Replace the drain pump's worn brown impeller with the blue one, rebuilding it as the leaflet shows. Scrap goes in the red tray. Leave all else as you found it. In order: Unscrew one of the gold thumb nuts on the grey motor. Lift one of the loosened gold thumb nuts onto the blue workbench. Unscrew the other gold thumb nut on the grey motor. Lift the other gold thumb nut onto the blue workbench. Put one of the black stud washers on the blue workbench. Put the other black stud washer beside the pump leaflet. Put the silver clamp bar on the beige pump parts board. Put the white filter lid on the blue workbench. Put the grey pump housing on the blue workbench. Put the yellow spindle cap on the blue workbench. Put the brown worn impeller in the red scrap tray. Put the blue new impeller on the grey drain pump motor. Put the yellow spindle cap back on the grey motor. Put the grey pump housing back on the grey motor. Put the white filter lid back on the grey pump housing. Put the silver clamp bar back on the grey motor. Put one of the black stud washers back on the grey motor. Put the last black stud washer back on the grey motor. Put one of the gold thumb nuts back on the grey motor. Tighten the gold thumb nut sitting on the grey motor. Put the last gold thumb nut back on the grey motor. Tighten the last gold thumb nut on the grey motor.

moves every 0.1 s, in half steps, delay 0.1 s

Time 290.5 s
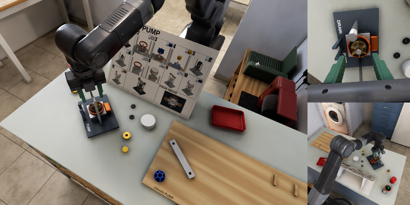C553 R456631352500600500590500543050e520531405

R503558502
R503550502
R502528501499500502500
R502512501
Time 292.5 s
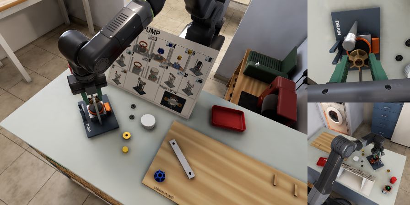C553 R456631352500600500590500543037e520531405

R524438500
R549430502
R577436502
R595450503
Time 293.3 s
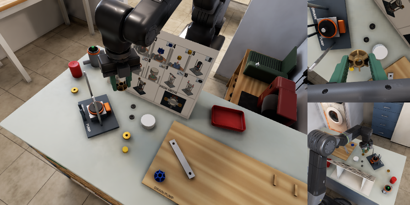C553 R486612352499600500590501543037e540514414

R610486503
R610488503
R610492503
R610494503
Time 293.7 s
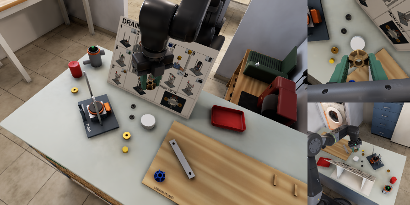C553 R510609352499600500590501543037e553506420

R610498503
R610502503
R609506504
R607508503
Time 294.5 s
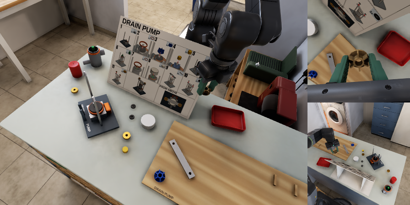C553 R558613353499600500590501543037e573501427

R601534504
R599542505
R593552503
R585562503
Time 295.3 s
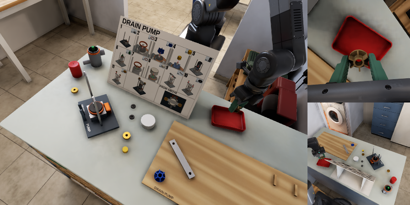C553 R595640353499600500590500543037e592510413

R502524501
hold
R501500503
hold
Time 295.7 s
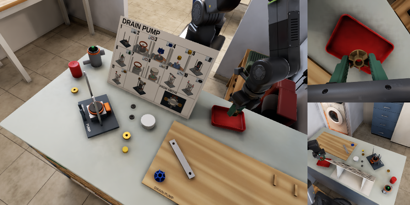C553 R595643353500600500590500543037e593512411

R498502503
R498522506
R500544507
R499548504
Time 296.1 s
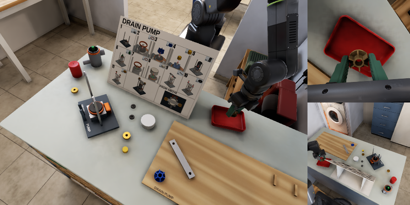C553 R595648354500600500590500543037e594514408

R498540503
R498534503
R498530503
R499520502
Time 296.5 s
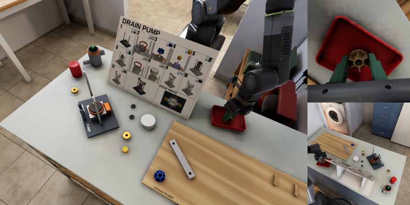C553 R595656354500600500590500543037e596518403

R499510502500498500515
R501502503500498500507
hold
hold
hold
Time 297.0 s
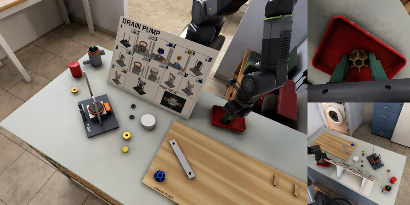C553 R595658354500600500590500544037e597520401

hold
hold
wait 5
R496500502
hold
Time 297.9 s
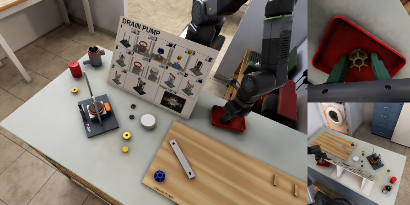C553 R595658354500600500590500544044e596520401

hold
hold
R498484503
R498470503
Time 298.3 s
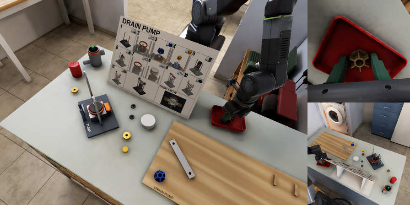C553 R595657354500600500590500544044e596519402

R499460502
R496456499
R480448486
R460444470
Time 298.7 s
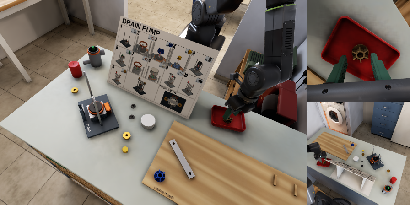C553 R594649354500600500590500544044e594515406

R441450455
R428462446500500500506
R423472439
R419478437
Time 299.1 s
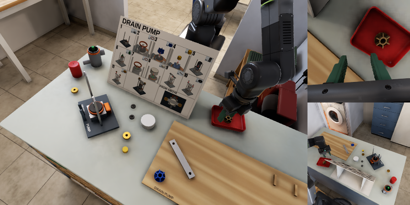C553 R579639341500600500590500544044e584514406

R418482439
R418486439
R419490437
R419492437
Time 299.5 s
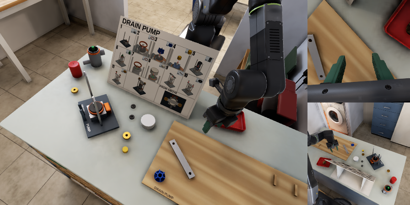C553 R563636329500600500590500544050e577518400

R418494439
R418498439
R419502437
R421504438
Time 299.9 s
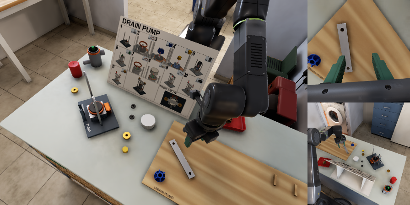C553 R543636313500600501590500544050e566529389

R421508438
R421514438
R423524442
R431532448
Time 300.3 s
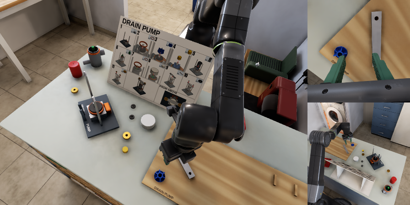C553 R526639299500600501590500544050e557545379

R452536464
R474532482
R492518494
hold
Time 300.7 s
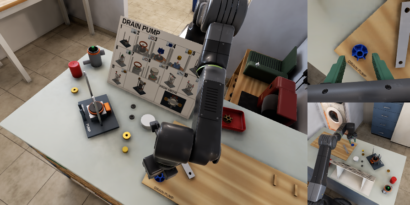C553 R519646293500600500590500544050e553556374

hold
hold
R502506501498496499500
R503516499498492499500
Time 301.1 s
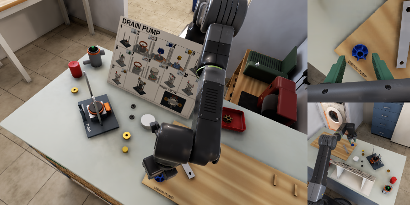C553 R519647293500600500589500545050e553556374

R504526501500486500500
R506530499500482500500
R504534501500488500500
R502536501
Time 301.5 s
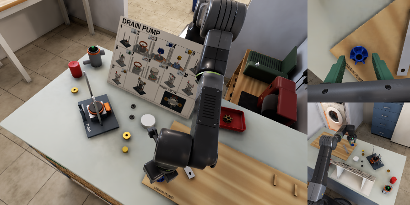C553 R520653292500600500584500554050e553560372

R501526503
R499510502
hold
hold
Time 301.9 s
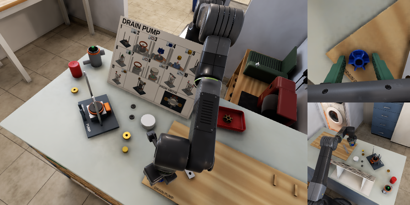C553 R520657292500600500584500554050e553562371

R501498503499500502479
hold
hold
hold
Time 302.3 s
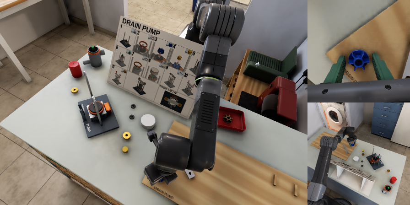C553 R520657292500600500584501554037e553561371

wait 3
R499498502500500500490
hold
hold
R501498503
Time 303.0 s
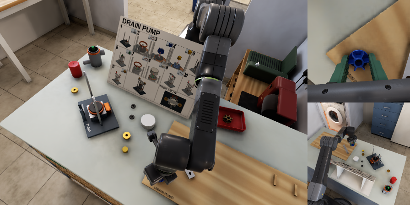C553 R520657292500600500584500554037e553561371

R501496503
R501486503
R499472504
R496450519
R492432536500502500500
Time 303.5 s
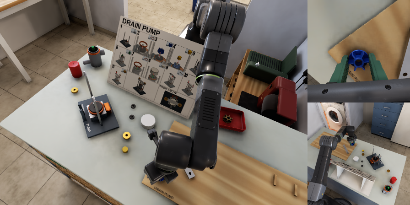C553 R519652294499600500584501554037e553557373

R483430556
R473438574501504498500
R463446582501504498500
R456452581500504500500
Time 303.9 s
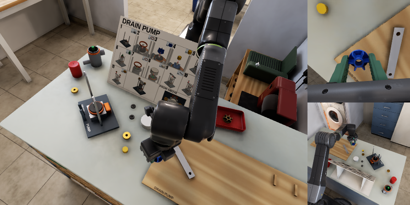C553 R515639306500600499585500552037e552543381

R452458581500504500500
R446462579
R441464576502504501500
R436466572
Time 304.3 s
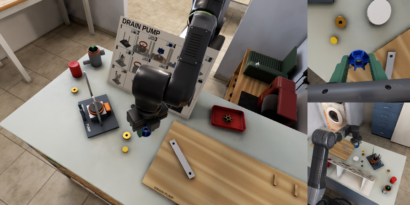C553 R504631323500600499587500550037e547529393

R431468569500504500500
R429468565
R424470562500504500500
R420474556502504501500
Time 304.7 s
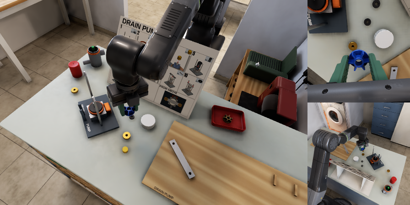C553 R486623339500600499588500547037e538522404

R416480551502504501500
R412484546
R410494540500504500500
R411506531
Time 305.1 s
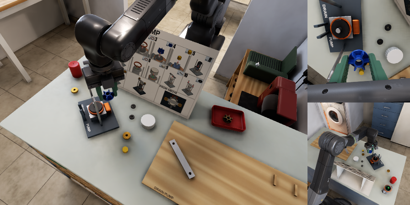C553 R469620348500600499589500545037e531522407

R432528521500502500500
R457546509500502500500
R481548504
R496544502
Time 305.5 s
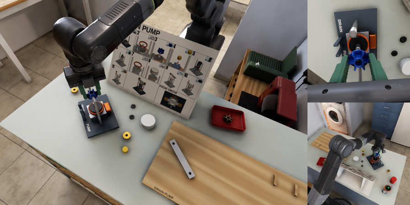C553 R455629352501600500590499544037e520531406

R503538502
R504534501
R503520499
hold
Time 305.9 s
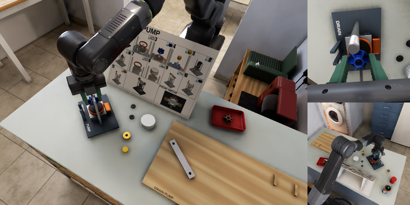C553 R456636352501600500590500544037e519534404

hold
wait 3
R504498501
hold
hold
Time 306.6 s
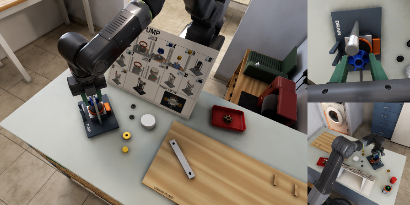C553 R456636352500600500590500544037e519534404

hold
R503500502
R503502502
R503504502501502503500
R502508501
R503508499500500500500
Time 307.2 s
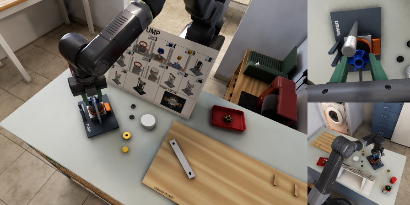C553 R456637352500600500590500543037e519533404

R502510501
R503510502
R503510502
R502508501
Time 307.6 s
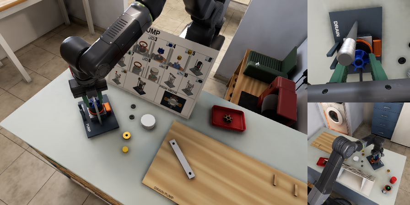C553 R456639352500600500590500543037e519535403

R502510501
R502510501
R502510501
R502508501
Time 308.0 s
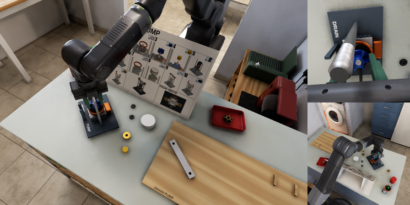C553 R456641352500600500590500543037e518536403

R503508502
R503506502
hold
hold
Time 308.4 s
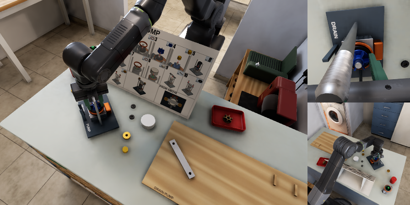C553 R456644352500600500590500543037e518536402

R503500499500500500515
R503500499500500500513
hold
hold
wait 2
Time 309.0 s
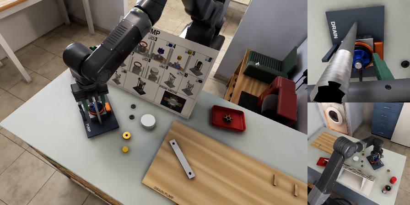C553 R456644352500600500590500543050e518537402

R503494502
R503480502
R502464501
R502454501
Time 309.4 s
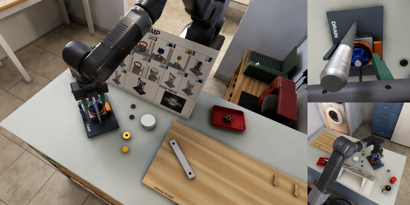C553 R456641352500600500590500543050e518536402

R502450501
R502446501
R502444501
R503432499
